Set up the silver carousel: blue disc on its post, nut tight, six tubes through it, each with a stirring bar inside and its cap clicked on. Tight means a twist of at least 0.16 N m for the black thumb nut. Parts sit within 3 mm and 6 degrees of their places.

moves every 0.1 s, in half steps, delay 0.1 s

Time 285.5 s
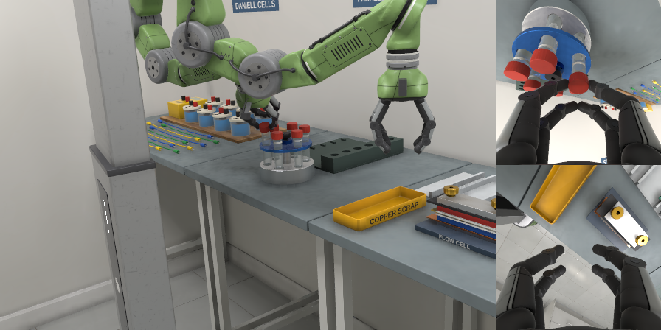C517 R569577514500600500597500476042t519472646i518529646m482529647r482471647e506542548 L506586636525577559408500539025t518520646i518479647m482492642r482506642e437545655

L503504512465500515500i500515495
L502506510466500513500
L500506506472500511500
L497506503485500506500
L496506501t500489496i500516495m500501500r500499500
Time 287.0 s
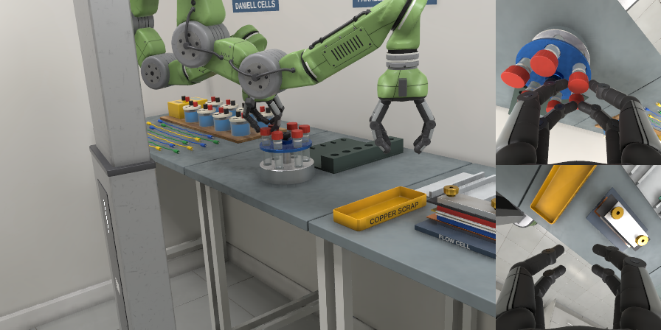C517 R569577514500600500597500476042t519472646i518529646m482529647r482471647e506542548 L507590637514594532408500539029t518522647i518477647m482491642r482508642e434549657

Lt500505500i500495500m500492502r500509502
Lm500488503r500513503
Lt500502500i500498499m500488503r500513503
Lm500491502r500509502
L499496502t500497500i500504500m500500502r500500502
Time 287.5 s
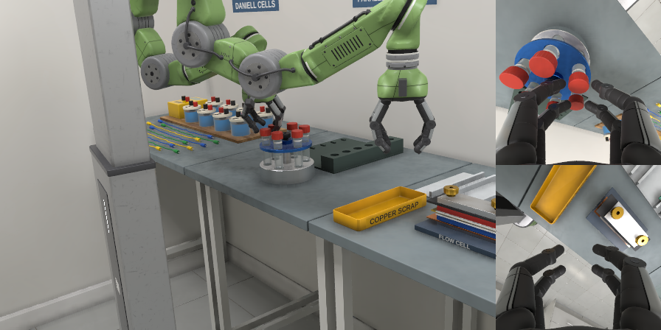C517 R569577514500600500597500476042t519472646i518529646m482529647r482471647e506542548 L506590637514594532408500539038t518527647i518473647m482478645r482522645e434549657

L499478502t500491500i500510500m500508501r500492501
L496464501t500488500i500512500m500511500r500489500
L496472501t500487500i500513500m500511500r500490500
Lt500494498i500509497m500509497r500491497
L499500502t500489495i500517493m500518493r500482493
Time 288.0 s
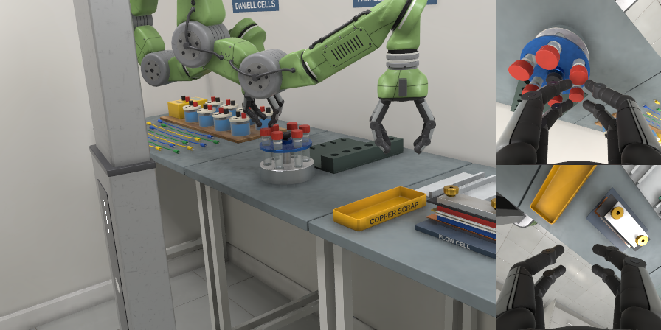C517 R569577514500600500597500476042t519472646i518529646m482529647r482471647e506542548 L506585637514594532408500539010t518513647i518487647m482487647r482513646e434546657

L499502502t500499500i500501500m500501500r500499500
L498502500t500495499i500505499m500505499r500496499
L498502500t500491497i500511495m500513494r500488494
L496504501t500502501i500498501m500499501r500501501
L496506501t500504502i500495503m500495502r500504502
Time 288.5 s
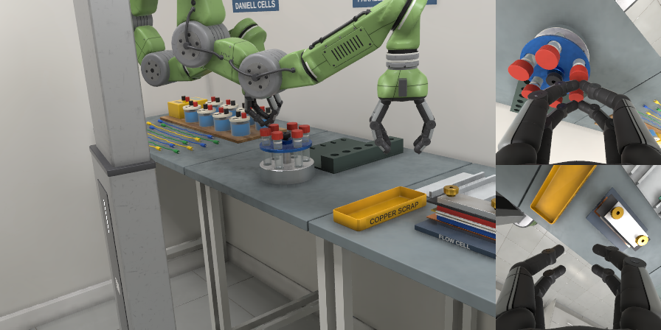C517 R569577514500600500597500476042t519472646i518529646m482529647r482471647e506542548 L507586638514594532408500539000t518507645i518495644m482494644r482506644e435547657

L496514501r500504502
L498524500
L497530503i500498501
L495534505i500497501
L496534507i500496502
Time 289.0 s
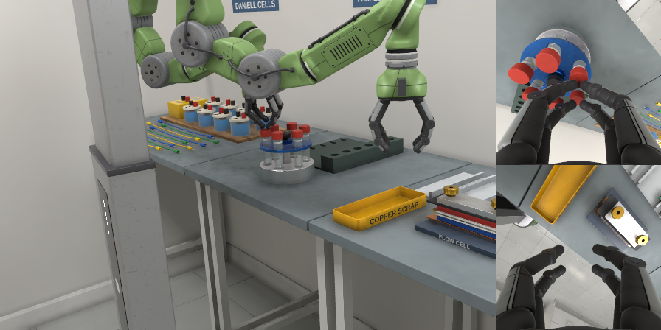C517 R568577514500600500597500476042t519472646i518529646m482529647r482471647e506542548 L507587637515594531408501539001t518508645i518492645m482490646r482510646e435548657

L496534507t501503503
Lt501505504
Li500495504
L496530509t502507505i500494504
L496512509i500494504
L496496509t502508506i500493505
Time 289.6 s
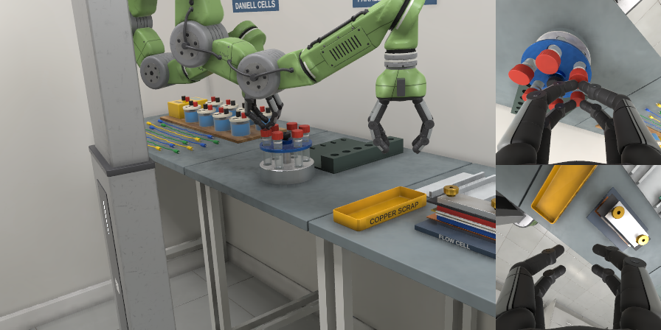C517 R568577514500600500597500476042t519472646i518529646m482529647r482471647e506542548 L507588637514594530408501539000t518507645i518492645m482490646r482510646e435548657

L500490506t502509505
L499490504i500494503
Li500498500
Lt499497498i500503498
L496498501500500500500t499495497i500504497
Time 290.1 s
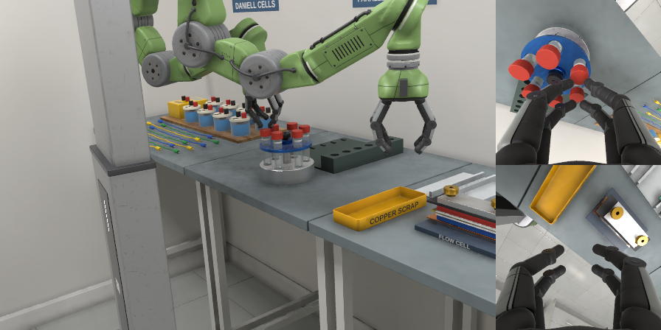C517 R569577514499600500597501476042t519472646i518529646m482529647r482471647e506542548 L507586638513594532408500539014t520516650i518485649m482490646r482510646e435547657

hold
L498500500i500502499
hold
hold
L496486501t500505499i500495500m500494500r500506500
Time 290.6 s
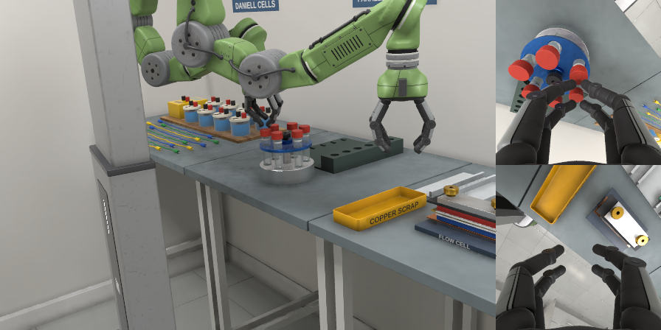C517 R569577514500600500597500476042t519472646i518529646m482529647r482471647e506542548 L507586637513594532408500539005t519511647i518489646m482490646r482510646e435547657

L497474505t500511499i500489500m500489500r500511500
L501468520496510501500t500515500i500484500m500484500r500516500
L506470540493522504500t500517500i500482500m500482500r500518500
L511470559491528504500t500513500i500486500m500486500r500514500e476486504
L514470573489530505500
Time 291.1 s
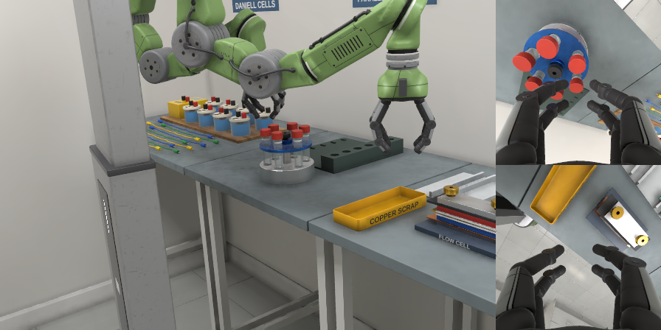C517 R569577514500600500597500476042t519472646i518529646m482529647r482471647e506542548 L508579643515595527412500548042t519529647i518472647m482471646r482528646e432543657

L516470582489530507500
L517472586492530508500
L516476581494530508500
L514480573494530508500
L511486559493528506500e526490496
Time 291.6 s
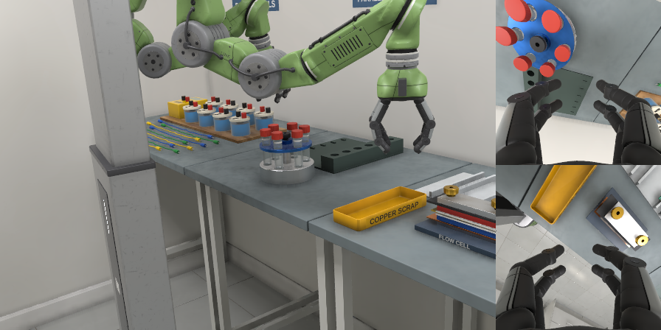C517 R569577514500600500597500476042t519472646i518529646m482529647r482471647e506542548 L513572663514598514429500570052t519534646i518466647m482466646r482534646e433539655

L508492548495524505500e527498500
L503502530497516505500e521504501
L502508516499508502500e511508501
L500508506e504508501
Le500504500
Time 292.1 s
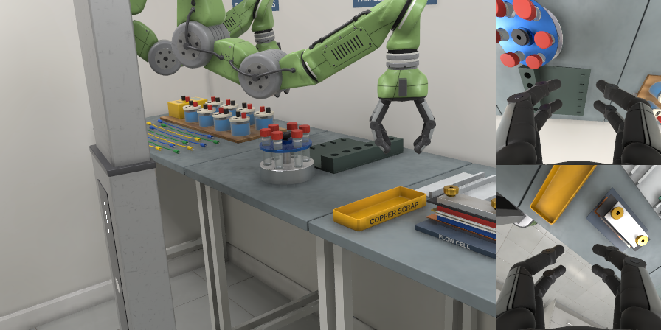C517 R569577514499600500597500476042t519472646i518529646m482529647r482471647e506542548 L515572672511599507441501581052t519534646i518466647m482466646r482534646e438540655

L496500499502500500500
hold
hold
hold
hold
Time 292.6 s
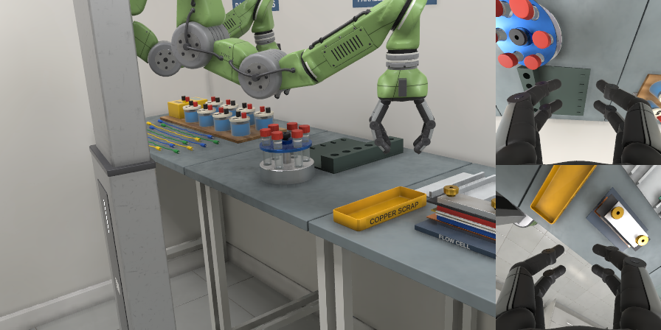C517 R569577514500600500597500476042t519472646i518529646m482529647r482471647e506542548 L515572672511599508441500581052t519534646i518466647m482466646r482534646e437540655

hold
hold
hold
hold
hold
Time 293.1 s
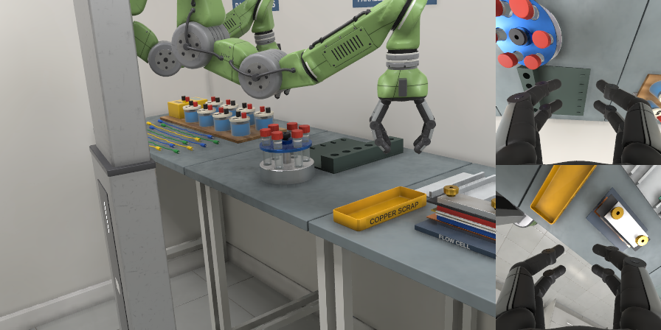C517 R569577514500600500597500476042t519472646i518529646m482529647r482471647e506542548 L515572672511599508441500581052t519534646i518466647m482466646r482534646e437540655

hold
hold
hold
hold
hold
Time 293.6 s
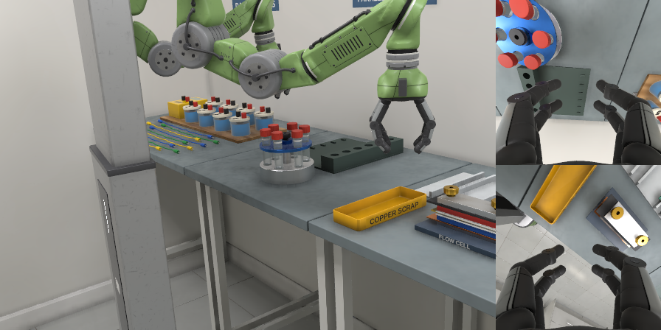C517 R569577514500600500597500476042t519472646i518529646m482529647r482471647e506542548 L515572672511599508441500581052t519534646i518466647m482466646r482534646e437540655

done
